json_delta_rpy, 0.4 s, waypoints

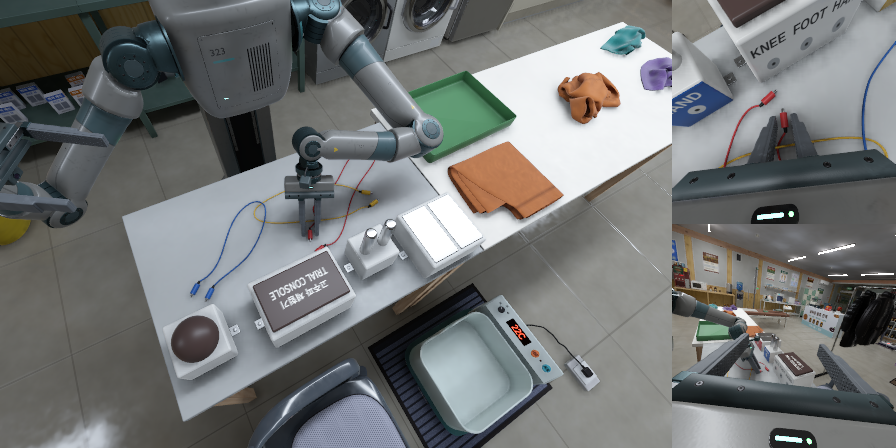R 387 -375 385, 51 86 -7, 86 -51 3, 128. L 495 1 18, 44 -20 -87, -42 -91 0, 26. Camera 868 -197 849, -38 29 -88, 49 87 8

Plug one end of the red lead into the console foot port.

{"right": {"position": {"x": 0.2, "y": -0.1, "z": -0.1}, "rotation": {"roll": -0.1, "pitch": -0.1, "yaw": 0.0}}, "left": {"grip": 0.00}}
